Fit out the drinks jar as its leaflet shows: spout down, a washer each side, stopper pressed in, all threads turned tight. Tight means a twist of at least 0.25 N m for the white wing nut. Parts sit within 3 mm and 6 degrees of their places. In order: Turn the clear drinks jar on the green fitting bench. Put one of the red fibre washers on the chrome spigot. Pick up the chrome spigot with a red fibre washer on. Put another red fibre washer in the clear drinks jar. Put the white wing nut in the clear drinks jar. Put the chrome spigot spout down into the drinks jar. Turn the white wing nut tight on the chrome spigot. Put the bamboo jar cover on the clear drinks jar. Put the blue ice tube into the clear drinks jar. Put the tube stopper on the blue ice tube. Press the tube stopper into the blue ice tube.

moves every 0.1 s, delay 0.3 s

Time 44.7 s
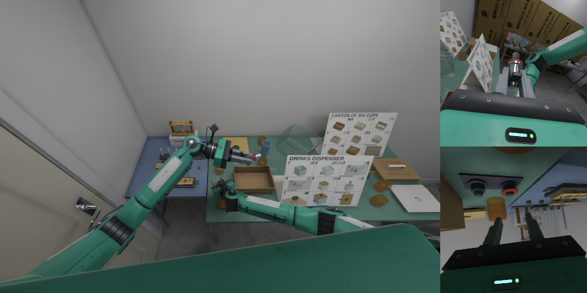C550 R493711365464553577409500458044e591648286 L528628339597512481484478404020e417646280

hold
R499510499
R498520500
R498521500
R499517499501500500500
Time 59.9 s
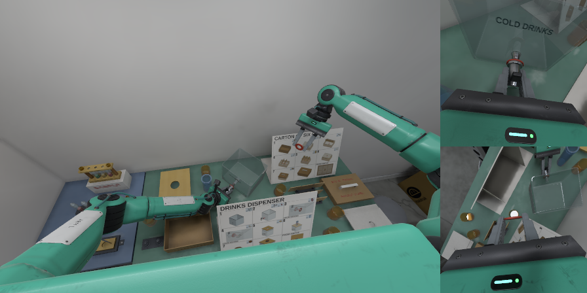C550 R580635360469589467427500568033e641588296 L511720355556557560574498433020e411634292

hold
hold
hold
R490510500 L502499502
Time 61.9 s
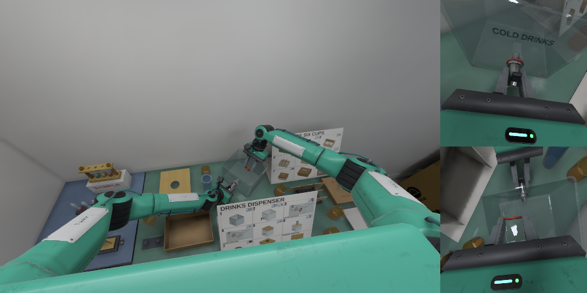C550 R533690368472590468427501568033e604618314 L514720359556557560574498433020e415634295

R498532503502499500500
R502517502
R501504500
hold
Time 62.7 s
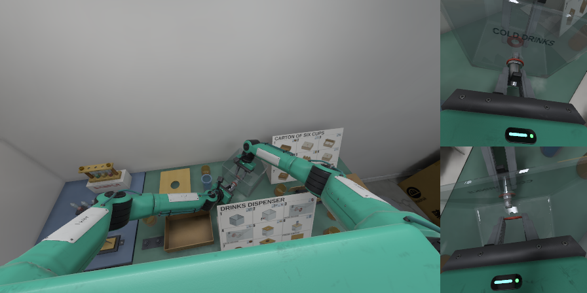C550 R524715370472591469426500567033e585627315 L514720359556557560574498433020e415634295

R497505491494500505500
R497502493
R497499495
R496498494
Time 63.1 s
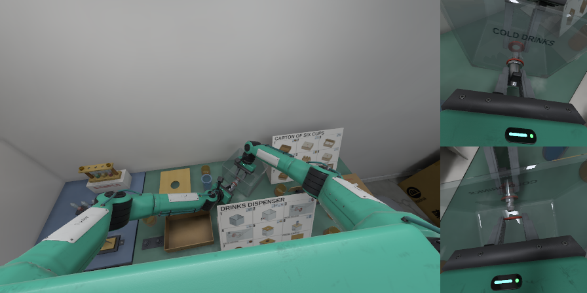C550 R524718368467587463425500567033e583629315 L514720359556557560574498433020e415634295

R495499493e500499501
R495500493
R495499494
hold
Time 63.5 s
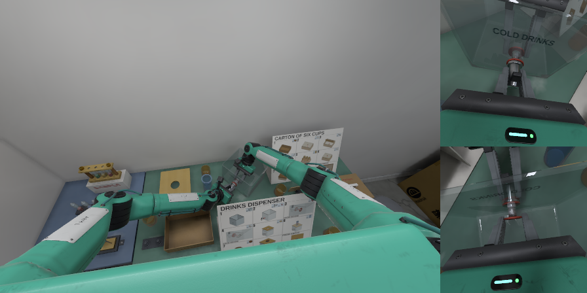C550 R522718366465585461425500567033e582630314 L514720359556557560574498433020e415634295

R499499498
hold
hold
R499499499500500500511
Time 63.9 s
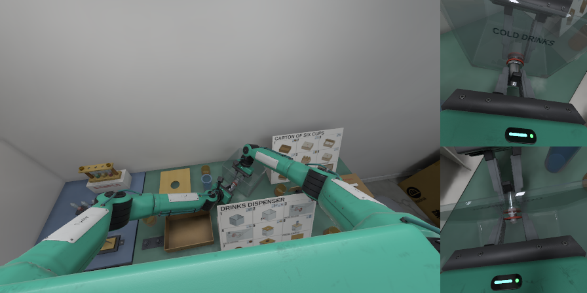C550 R520718364465585460425500567033e583630314 L514720359556557560574498433020e415634295

hold
hold
hold
R501493500
R504482504
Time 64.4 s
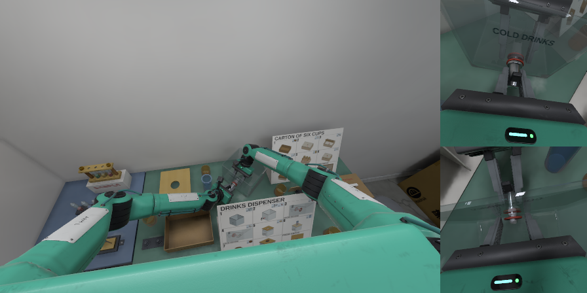C550 R520718364465585460425500567044e583630314 L514720359556557560574498433020e415634295

R506471506
R506463506
R509459507504500499500
R514457508510499496500e534479501
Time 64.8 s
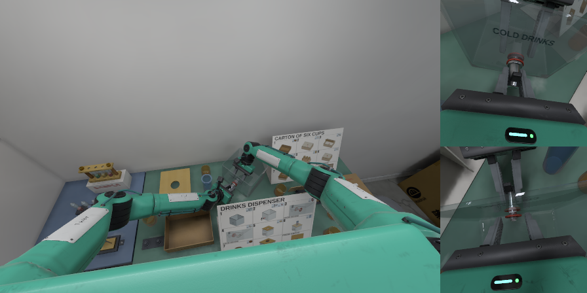C550 R521713365465585460425500567044e585629314 L515720359556557560574498433020e416634295

R517457508515498494500
R517459508517498494500
R516463505516498494500
R515464505516497494500
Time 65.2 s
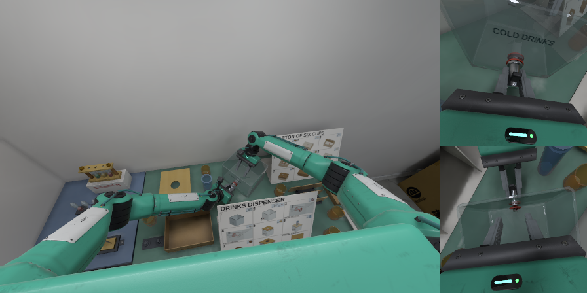C550 R526695368469590470425496566044e597622315 L514720359556557560574498433020e416634294

R513467504517497494500
R512470502517498494500
R511472500517498494500
R510474499517497494500
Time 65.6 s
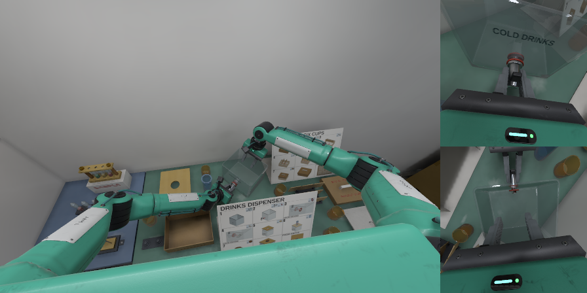C550 R534679371479598494422487561044e612613313 L514720359556557560574498433020e415634295

R509478497517497495500
R508480495517498495500
R506482494517497495500e513492492
R505484493517497495500
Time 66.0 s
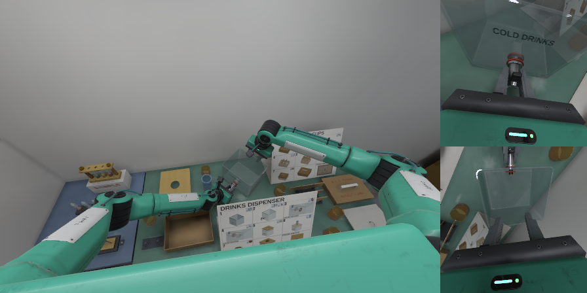C550 R539667371487597520418479553044e621607309 L514720359556557560574498433020e415634295

R504486491517497495500
R503488488517497496500
R501489487518497496500
R501491486518496495500
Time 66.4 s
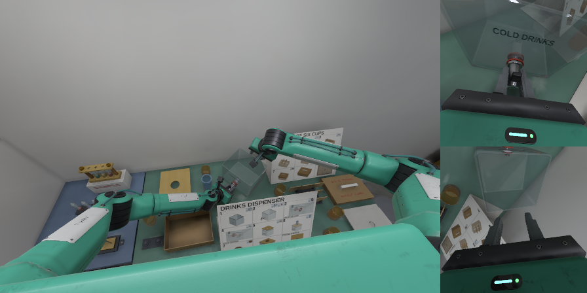C550 R542660369493589544414472543044e628603304 L514720359556557560574498433020e415634295

R499493484517496496497
R499494482517496496500
R498494480518496496495
R496495479518495497500e504508487
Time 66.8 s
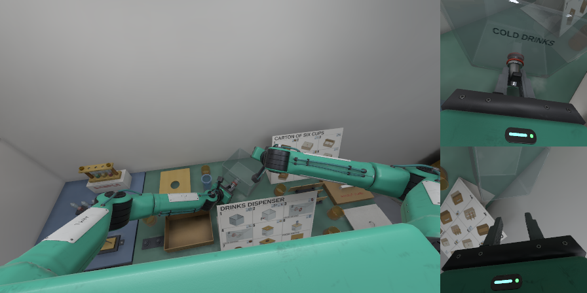C550 R542655363495575566410468530044e632605298 L514720359556558560574498433020e415634295

R495496477518495497500e503508488
R495496476518495497500
R494496474518495497495
R493496472517494497500
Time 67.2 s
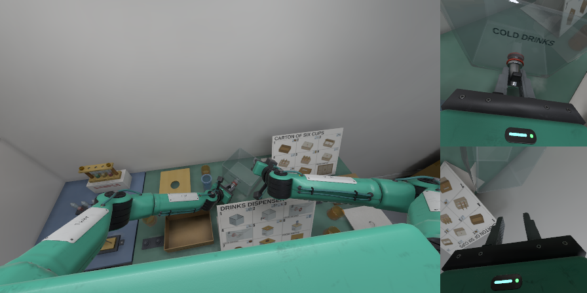C550 R542653354494555583407466515037e635608292 L514720359556557560574498433020e415634295

R492495470517494497497
R492495469518494497500
R490496467518493497496e498511488
R488496463517493497500e496512490
